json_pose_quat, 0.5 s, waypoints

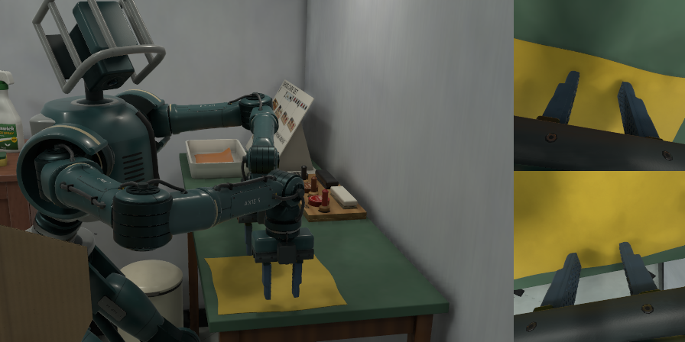R 465 -216 31, 1 0 -100, 96 29 0, 44. L 404 -21 29, 0 0 -100, 96 29 0, 44. Base. Camera 532 -1241 584, -11 95 -29, 99 12 1
{"right": {"position": [0.465, -0.216, 0.031], "rotation": [0.003, 0.597, 0.803, 0.001], "gripper": 0.044}, "left": {"position": [0.404, -0.021, 0.029], "rotation": [0.003, -0.596, -0.803, -0.001], "gripper": 0.044}, "base": [0.000, 0.000, 0.000]}

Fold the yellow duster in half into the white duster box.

{"right": {"position": [0.465, -0.216, 0.016]}, "left": {"position": [0.404, -0.022, 0.014], "rotation": [0.003, -0.599, -0.801, -0.001]}}
